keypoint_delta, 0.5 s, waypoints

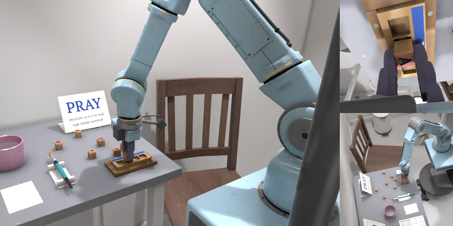R -94 435 758, 0 100 0, -57 0 82, 19. Camera 1281, 2 37 93, 100 -4 0

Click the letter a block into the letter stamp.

R500488501489500514511500483
